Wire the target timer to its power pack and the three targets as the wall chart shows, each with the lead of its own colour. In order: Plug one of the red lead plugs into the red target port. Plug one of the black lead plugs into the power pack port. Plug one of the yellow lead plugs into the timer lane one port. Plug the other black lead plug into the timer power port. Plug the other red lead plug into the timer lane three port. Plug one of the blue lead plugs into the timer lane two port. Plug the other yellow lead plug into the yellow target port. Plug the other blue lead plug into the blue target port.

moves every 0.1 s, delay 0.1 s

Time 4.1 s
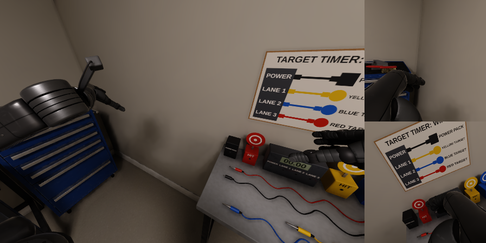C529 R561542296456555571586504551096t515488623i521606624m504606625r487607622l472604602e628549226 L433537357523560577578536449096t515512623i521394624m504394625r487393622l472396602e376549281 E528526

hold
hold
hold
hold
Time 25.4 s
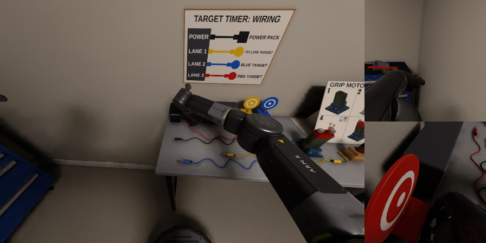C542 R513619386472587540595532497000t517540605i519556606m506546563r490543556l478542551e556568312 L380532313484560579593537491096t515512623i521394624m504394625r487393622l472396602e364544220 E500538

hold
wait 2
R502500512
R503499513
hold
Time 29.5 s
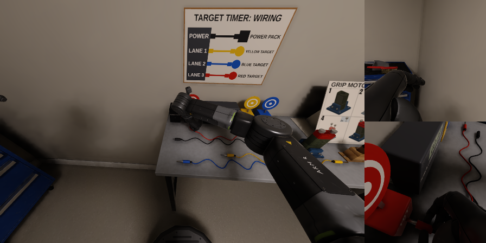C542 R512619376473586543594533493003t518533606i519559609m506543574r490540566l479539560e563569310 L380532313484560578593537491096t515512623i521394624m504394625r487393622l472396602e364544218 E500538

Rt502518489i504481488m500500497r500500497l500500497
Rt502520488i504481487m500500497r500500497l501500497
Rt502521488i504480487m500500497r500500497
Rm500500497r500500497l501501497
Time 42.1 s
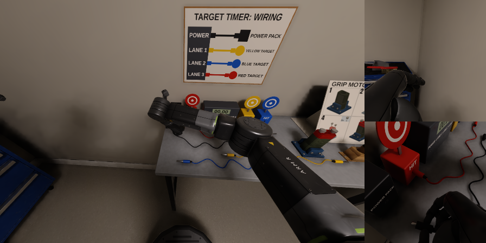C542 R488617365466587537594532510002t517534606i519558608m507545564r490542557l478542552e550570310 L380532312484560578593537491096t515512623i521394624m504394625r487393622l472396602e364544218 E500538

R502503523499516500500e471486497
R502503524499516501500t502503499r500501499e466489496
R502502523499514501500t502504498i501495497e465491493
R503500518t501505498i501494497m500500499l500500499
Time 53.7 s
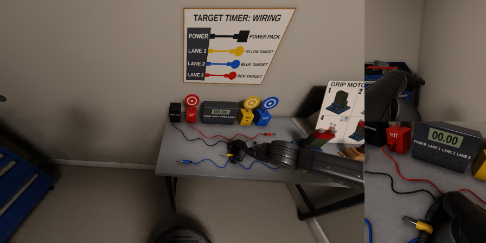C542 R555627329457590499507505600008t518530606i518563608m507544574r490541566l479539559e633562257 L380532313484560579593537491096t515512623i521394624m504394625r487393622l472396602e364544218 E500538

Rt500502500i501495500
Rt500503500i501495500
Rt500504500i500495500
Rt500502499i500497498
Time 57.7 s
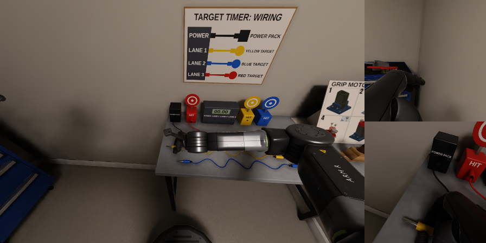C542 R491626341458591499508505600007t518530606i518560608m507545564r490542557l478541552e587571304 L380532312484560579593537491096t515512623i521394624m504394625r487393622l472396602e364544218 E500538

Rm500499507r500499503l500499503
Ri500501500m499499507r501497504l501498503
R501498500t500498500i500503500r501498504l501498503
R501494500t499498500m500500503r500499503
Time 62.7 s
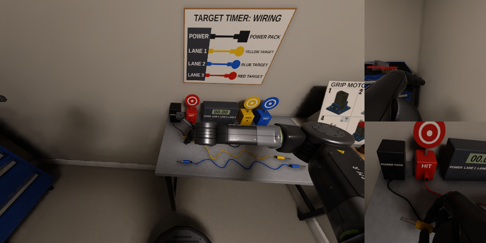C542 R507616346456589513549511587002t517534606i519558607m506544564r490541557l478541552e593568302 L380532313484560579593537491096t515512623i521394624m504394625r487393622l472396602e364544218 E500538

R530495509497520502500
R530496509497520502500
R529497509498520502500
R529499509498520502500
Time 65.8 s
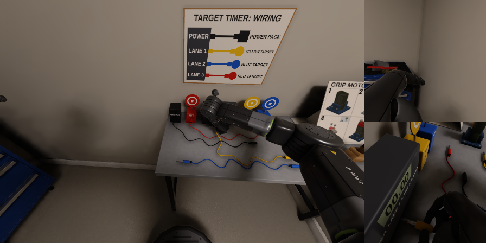C542 R546619370483589542596524489002t517534606i519558607m506545564r490543556l478541551e590570303 L380532313484560578593537491096t515512623i521394624m504394625r487393622l472396602e364544218 E500538

R500500499500501501500t500501500i501495497
hold
hold
R501499499
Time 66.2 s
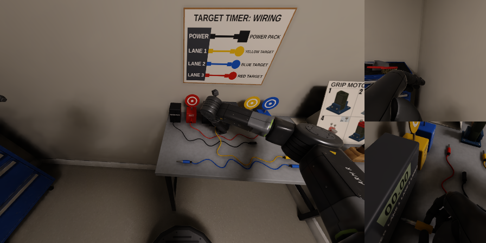C542 R546619370483589542596524488003t517533607i519557607m506545564r490543556l478541551e589570303 L380532313484560578593537491096t515512623i521394624m504394625r487393622l472396602e364544218 E500538

hold
hold
R502499501500499500500
R502499503501497500500
R502498505501496500500
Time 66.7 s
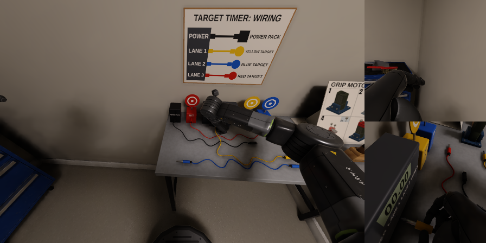C542 R546619370482589542596524489003t517533607i519557607m506545564r490543556l478541551e590570303 L380532313484560578593537491096t515512623i521394624m504394625r487393622l472396602e364544218 E500538

R502499505
R502499506
R501499506t500503498i500497498
R501499506
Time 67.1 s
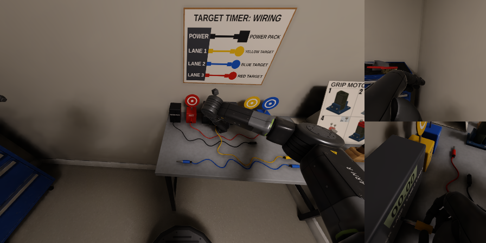C542 R547619372481589542597524492003t517533607i519557607m506545564r490543556l478541551e590570303 L380532313484560578593537491096t515512623i521394624m504394625r487393622l472396602e364544218 E500538

R501499505
R501499504
R501499502
hold
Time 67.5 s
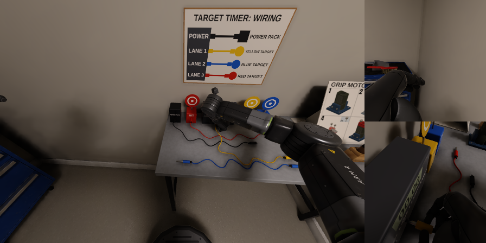C542 R547619374481589542597524492003t517534606i519557606m506545564r490543556l478541551e588570304 L380532313484560578593537491096t515512623i521394624m504394625r487393622l472396602e364544218 E500538

hold
R501500502t500505497i501494497r499500501
R501500504t501509496i502491496
R501499505r499500500
R501499507t502511495i502489494m500500499r500500499
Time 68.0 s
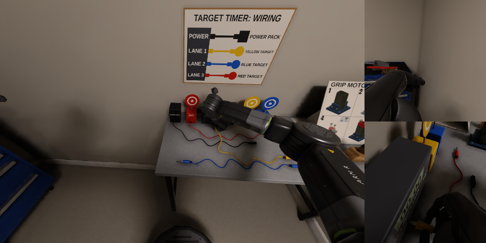C542 R547619375481589542597524492002t517534606i519557607m506545564r489543557l478541551e588570304 L380532313484560579593537491096t515512623i521394624m504394625r487393622l472396602e364544218 E500538

R501499508t502513493i502487492
R501499508t503515492i503485490
R501499507t503517491i504483489
R501498508t503519489i504482487
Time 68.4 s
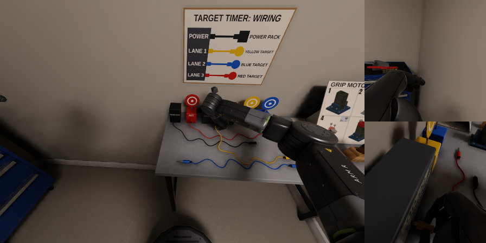C542 R547619377481589542597524492001t516535605i519557607m506545563r490543557l478541551e587569305 L380532313484560579593537491096t515512623i521394624m504394625r487393622l472396602e364544218 E500538

R501498510t504519489i505481486
R501498511
R501498512l500501499
R502499511
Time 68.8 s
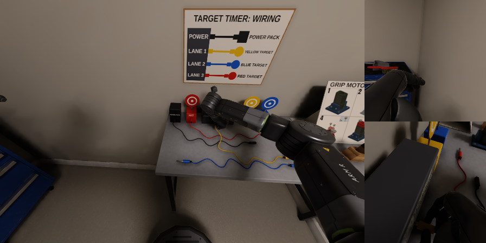C542 R547619380481589542597524491000t515536605i519557607m506545563r490543556l478541551e585569306 L380532313484560579593537491096t515512623i521394624m504394625r487393622l472396602e364544218 E500538

hold
R501498506
hold
R501498504
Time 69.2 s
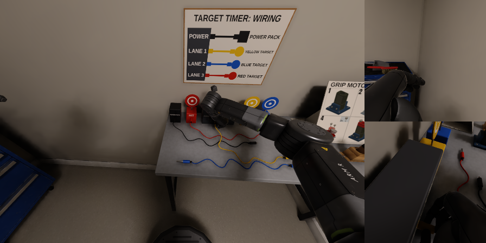C542 R547619381481589542597524492000t515536605i519557607m506545563r490543556l478542551e584569306 L380532313484560579593537491096t515512623i521394624m504394625r487393622l472396602e364544218 E500538

hold
R501498503t503510496i502489494
R501498500t499500500i500499500
Rt500499500i500501500
R501499500t500498500i500501500
Rt500497500i500501499
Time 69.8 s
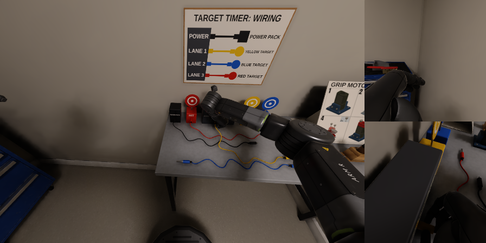C542 R547619380481589542597524492003t515534606i518559607m506545563r490543556l478542551e585569305 L380532313484560579593537491096t515512623i521394624m504394625r487393622l472396602e364544218 E500538

Rt500497501i500502500
Rt501493500i499508500m500499504r500499502l501498503
Rm500498507r500498506l500499503
Rt502496500m500499507r500500505l501498506
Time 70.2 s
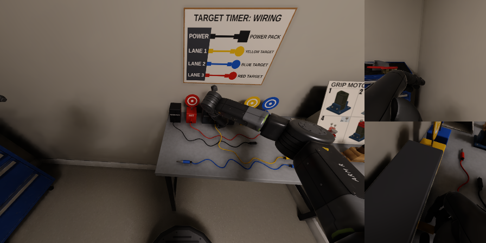C542 R547619380481589542597524492013t515527606i517566607m506543567r490541559l478541553e585569305 L380532313484560578593537491096t515512623i521394624m504394625r487393622l472396602e364544218 E500538

Rm500500506r500500503l500499503
Rm500501504r500500502 Li499500500m500507500r500502500
Rm500501503r500500502l500500502 Li497500500m500533494r500520501l501508504
Rr500500502 Li495500500m501555473r501551487l503537506
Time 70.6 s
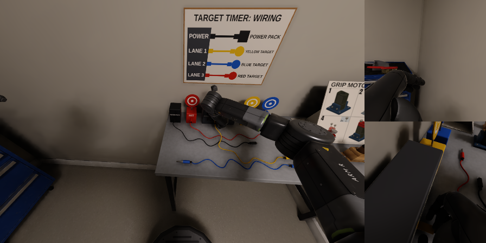C542 R547619380481589542597524492015t517526606i517568607m506543573r490541562l478540556e585569305 L380532313484560578593537491096t515512623i520394624m504400625r487395622l472396602e364544218 E500538

Rm500500501r500500502 Lm502549457r502561457l507560486
Rl501500502 Li497500500m502525462r502539448l506551460
Rm500500501r500499501 Lm501507480r502513465l506523456
Rr500499501 Lm500502493r501501486l501504476
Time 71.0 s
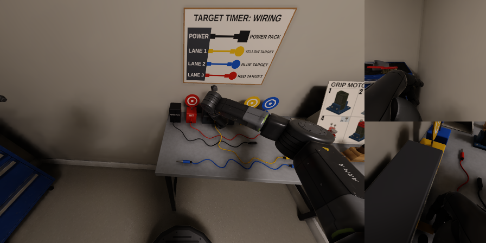C542 R547619380481589542597524492015t517526606i517568607m506544574r490541565l479539559e585569305 L380532313484560578593537491071t515512623i515395624m506456581r490460575l480461578e364544218 E500538

Rr500499501 Lm500500495r500500495l500500492
L502499500t500498501i500507502l500499495
R501496498 L508500503499502499500t500492501i500512501
R500490495m499500501 L517501507497504499500t500488501i500515498
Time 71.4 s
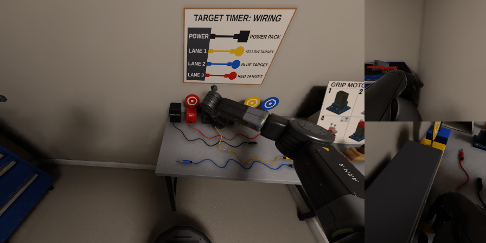C542 R547619380481589542597524492015t517526606i517568607m506544574r490540566l479539559e585569305 L381533313485560578593536490065t515510624i515403626m506456575r490460566l479461560e364545219 E500538

R500481490501498500500 L527503512495507498500t500487501i500511494
R500474486501497499500m500500499 L536505517494509497500i500511487e500541581
R500469481502493498500m500500499 L541505519493511496500i501511485e508534582
R500465477503490498500 L545504520493512496500t500499497i501510489e511510562
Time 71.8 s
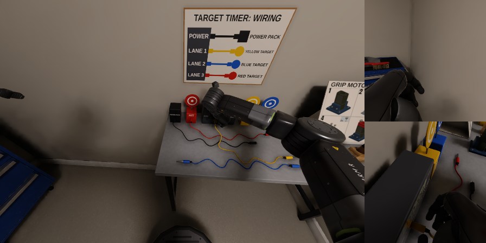C542 R547609374480588543597523497015t517526606i517568607m506544574r490540566l479539559e590565304 L394535319496566575592531477043t515496625i516421612m506456574r490460566l479461560e364557245 E500538

R501461473504487498500 L546504520492512497500t500495493i501510496e511487541
R502455471505484497500e527474487 L549504520492512496500t501489485i501506499e512481536
R504450470505482496500e528464484 L551505522491513495500t501489484i501505500e515483538
R506446473505481496500e528464481 L553507525491514495500t500491489e517484536
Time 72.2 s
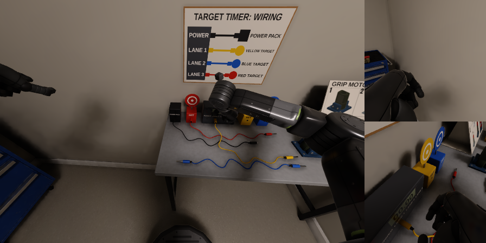C542 R546594365476586544597519515015t517526606i517568607m506544574r490540566l479539559e598559300 L410537326510573567589524461029t516487614i517430608m506456574r490460566l479461560e367553258 E500538

R508446476505482496500e526471479 L553508525491514495500t500491495i500502500e517481531
R508444477505481496500 L554507525491515495500e517478527
R509444477505481496500 L552506524491514495500t500495499i501507498m500500498r500500498l500500499
R509444477505481497500 L550506523492514495500t500501500i500501500m500501500r500499500l500501500
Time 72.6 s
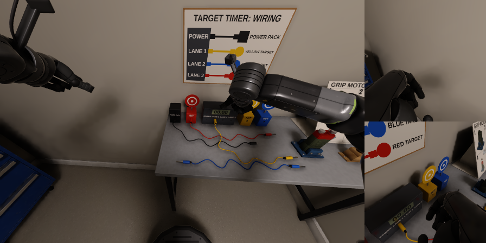C542 R549574356469585543590512541015t517526606i517568607m506544574r490540566l479539559e608547292 L432541336527580553581512442017t516477606i517432608m506456574r490460566l479461560e374546272 E500538

R509446477506482497500 L545507521493512495500t501498500i500499500m500500501
R508446478506482496500 L534505516495509496500t501494498i501504498m500500499r500500499l501500499
R506451480505484496500 L522503509496506498500t500501500i499498500m500500499r500501500l501500499
R504462484503488497500 L510500503t500500501i499498501m500500501l501500500
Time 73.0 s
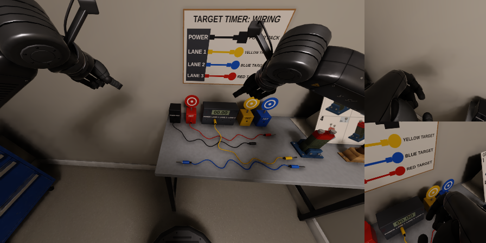C542 R552553347463583541578503563015t517526606i517568607m506544574r490540566l479539559e616540282 L448544344538583541572501430011t517473605i518436606m506456573r490460565l479461559e383545284 E500538

R502476489502492499500 Lm500500501r500500501l500500501
R501488495e503498495 Le493485489
Re501501499
R500499499
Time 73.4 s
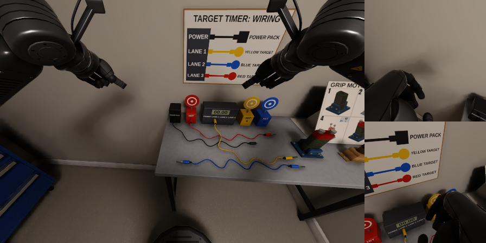C542 R553544344461583540572500570015t517526606i517568607m506544574r490540566l479539559e619537278 L450544344539583539570500429014t517474607i517433608m506457574r490460566l479461560e384543284 E500538

L500499499
hold
hold
hold
L500498498
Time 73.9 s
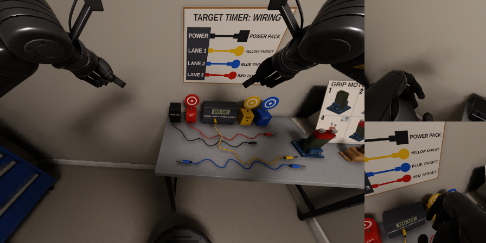C542 R553544343461583540572501570015t517526606i517568607m506544574r490540566l479539559e619537278 L450544344539583539570500429014t517474607i517433608m506457574r490460566l479461560e383540283 E500538

hold
L500498498
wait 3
B501495499
B502485497
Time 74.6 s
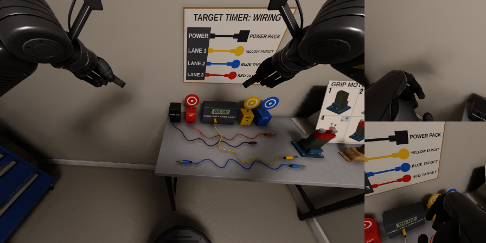C542 R553544343461583540572501570015t517526606i517568607m506544574r490540566l479539559e619537278 L450543344539583539570500429014t517474607i517433608m506457574r490460566l479461560e383540283 E500538

B503472495
B505459493
B506449490
B507443489
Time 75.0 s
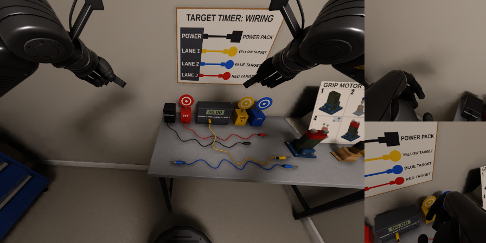C542 R554543343461583540572500570015t517526606i517568607m506544574r490540566l479539559e622537278 L451543344540583539570500429014t517474607i517433608m506457574r490460566l479461560e386540283 E500538

L501499499500500500500 B507442489
B507443490
B506449491
B505459492
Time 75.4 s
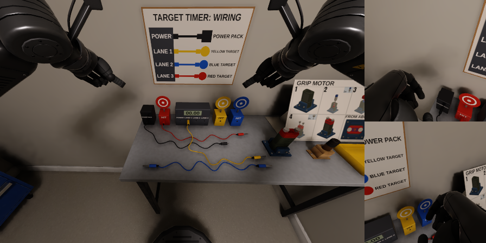C542 R553544343460583540572501570015t517526606i517568607m506544574r490540566l479539559e621537278 L450543344539583539570500429014t517474607i517433608m506457574r490460566l479461560e385540283 E500538

R496498498 B504470494
B502483497
L494500499
hold
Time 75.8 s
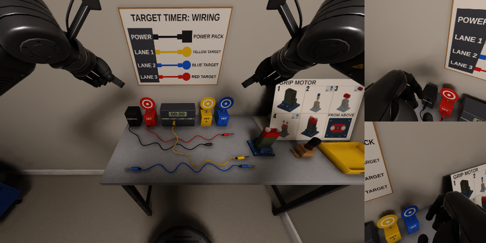C542 R552544343460583540572501570015t517526606i517568607m506544574r490540566l479539559e617536278 L449543344539583539570501429014t517474607i517433608m506457574r490460566l479461560e381540282 E500538

hold
hold
hold
hold
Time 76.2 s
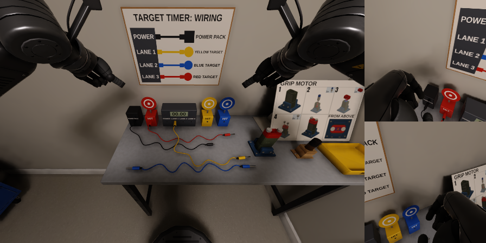C542 R553543343461583540572500570015t517526606i517568607m506544574r490540566l479539559e620537278 L450543344540583539570500429014t517474607i517433608m506457574r490460566l479461560e384540283 E500538

hold
hold
hold
L505503498500502500500
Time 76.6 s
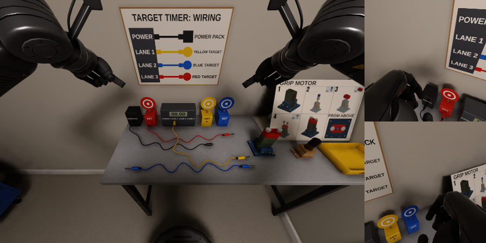C542 R553544343461583540572501570015t517526606i517568607m506544574r490540566l479539559e619537278 L450543344539583539570500429014t517474607i517433608m506457574r490460566l479461560e383540283 E500538

L513508497500504501500
L525517496499507501500
L534523495498510502500
L541529495498512502500
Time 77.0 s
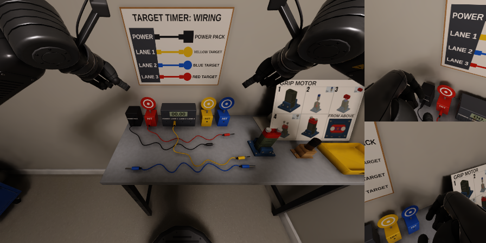C542 R553544343461583540572501570015t517526606i517568607m506544574r490540566l479539559e619537278 L456548343541584536565500424014t517474607i517433608m506457574r490460566l479461560e386542286 E500538

L544530495498513502500
L544531494498514502500e519509518
L545531494498514502500e520508518
L544531494499514501500
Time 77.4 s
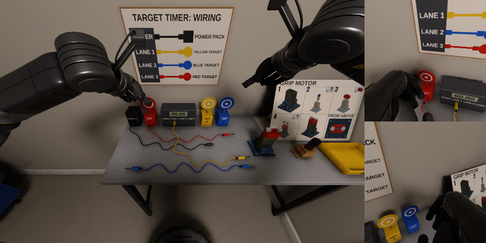C542 R552544343461583540572501570015t517526606i517568607m506544574r490540566l479539559e619537278 L474561341544586525550500414014t517474607i517433608m506457574r490460566l479461560e393546293 E500538

L545531493498514501500
L544530493498513502500
L544531494498513502500
L544531494499514502500
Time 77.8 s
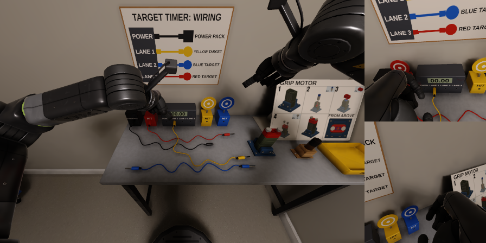C542 R552543343461583540572501570015t517526606i517568607m506544574r490540566l479539559e619537278 L492573338545588514533498406014t517474607i517433608m506457574r490460566l479461560e404552301 E500538

L544531494499514501500e528514514
L545531494499513502500e531513514
L544531495498513502500e531514512
L542532495498513502500e530516510
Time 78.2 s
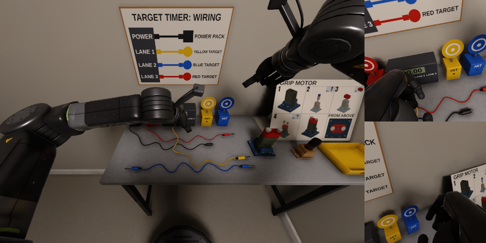C542 R552544343461583540572501570015t517526606i517568607m506544574r490540566l479539559e619537278 L510587336544590504515497401014t517474607i517433608m506457574r490460566l479461560e416557307 E500538

L537533497498512501500e527517507
L528535502499508500500e521519505
L518536508500505500500
L508538512
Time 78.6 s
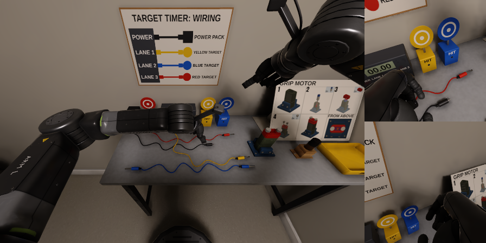C542 R552544343461583540572501570015t517526606i517568607m506544574r490540566l479539559e618537278 L523599335542590496502495400014t517474607i517433608m506457574r490460566l479461560e424563309 E500538

L501535514
L498527511
L498518507
L499508503
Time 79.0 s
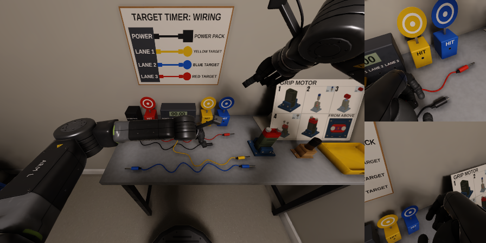C542 R552543343461583540572501570015t517526606i517568607m506544574r490540566l479539559e619536278 L525613340542591495499495400014t517474607i517433608m506457574r490460566l479461560e426572308 E500538

hold
hold
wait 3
L498498500
hold
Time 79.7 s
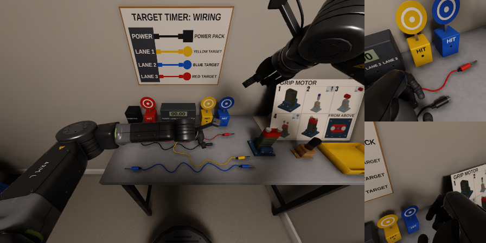C542 R552543343461583540572501570015t517526606i517568607m506544574r490540566l479539559e619537278 L525615341542591495500495400014t517474607i517433608m506457574r490460566l479461560e426572308 E500538

hold
hold
L504503500500499500500
L509508502500497500500
L515514504500495500500e521506502
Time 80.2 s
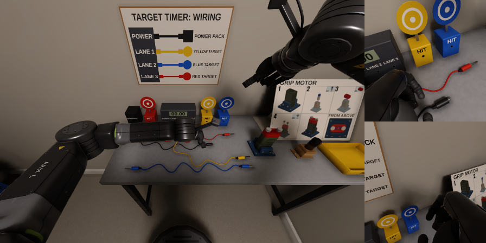C542 R552543343461583540572501570015t517526606i517568607m506544574r490540566l479539559e619537278 L526615342542591495500495400014t517474607i517433608m506457574r490460566l479461560e426572308 E500538

L518518506500494500500
L515518505500495500500
L509517503500496500500
L503512501
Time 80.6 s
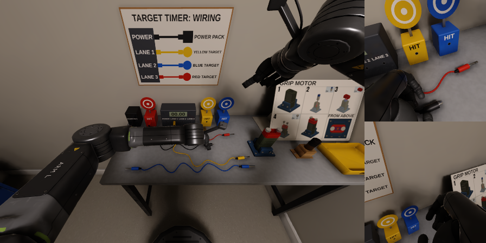C542 R552544343461583540572501570015t517526606i517568607m506544574r490540566l479539559e618537278 L532622344542591498507494400014t517474607i517433608m506457574r490460566l479461560e434576308 E500538

L500507499
L499502499
hold
hold
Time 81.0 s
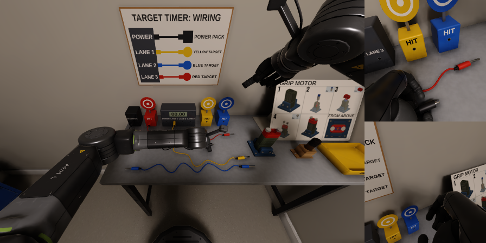C542 R552544343461583540572501570015t517526606i517568607m506544574r490540566l479539559e618537278 L533626344542591499509494401014t517474607i517433608m506457574r490460566l479461560e436578308 E500538

hold
L499500499
L499502499
L499503499
L499504499
